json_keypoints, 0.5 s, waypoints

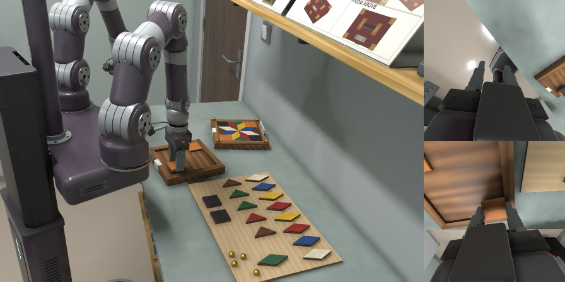R 309 -45 54, 0 0 -100, -19 -98 0, 49. L 325 370 159, 1 0 -100, 30 -95 1, 42. Base. Camera -314 -972 756, 56 67 -48, 79 -61 6
{"right": {"points": [309.5, -44.9, 174.1, 316.0, -11.1, 54.0, 302.8, -78.9, 54.1]}, "left": {"points": [323.8, 370.6, 279.1, 334.5, 340.8, 159.3, 316.0, 399.9, 159.0]}, "base": [0.0, 0.0, 0.000]}

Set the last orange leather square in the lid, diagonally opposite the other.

{"right": {"points": [309.7, -44.0, 165.3, 316.0, -13.0, 45.4, 304.0, -74.8, 45.3]}, "left": {"points": [323.7, 370.6, 279.1, 334.4, 340.9, 159.3, 315.9, 400.1, 159.0]}, "base": [-0.1, 0.2, 0.000]}
